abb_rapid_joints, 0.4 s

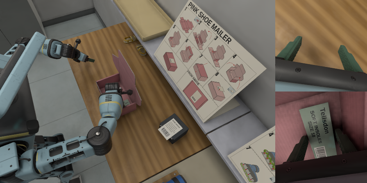R joints 116 11 -101 76 85 -75 66, 576 -22 839, 11 1 -99, 0 -100 -1, 64. L joints 65 66 -42 124 37 -88 75, 517 400 891, 54 28 -79, 48 -88 2, 85. Torso joints 393. Base. Camera 422 -605 1905, 24 50 -84, 90 -43 0
T_ROB_R: MoveAbsJ [115.5,10.8,-100.6,75.7,84.7,-75.4,66.2], vmax, fine, tool0;
T_ROB_R: g_MoveTo 63.5;
T_ROB_L: MoveAbsJ [65.2,65.8,-41.5,123.5,36.9,-88.3,74.5], vmax, fine, tool0;
T_ROB_L: g_MoveTo 84.7;
Set_torso [393.2];
Set_base [0.0,0.0,0.0];

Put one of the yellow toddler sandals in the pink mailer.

T_ROB_R: MoveAbsJ [119.1,12.1,-97.7,78.8,86.9,-79.8,67.2], vmax, fine, tool0;
Set_base [-0.1,0.0,0.0];
